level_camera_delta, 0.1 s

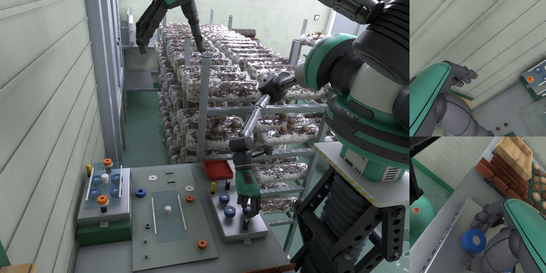R 193 666 711, 0 100 0, 26 0 -97, 41, tips 14 18 124, 24 74 125, 6 74 125, -10 42 59, -22 42 53. L -58 115 578, 0 100 0, 98 0 22, 96, tips 15 12 123, 21 -106 124, 4 -106 125, -13 -107 122, -28 -104 102. Base. Camera 720, 3 48 87, 100 -6 0

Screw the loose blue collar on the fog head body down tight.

R500499499499442500499t501500500i499501500m500501500r500498506l501498505 L500500499500500500500 B500500500
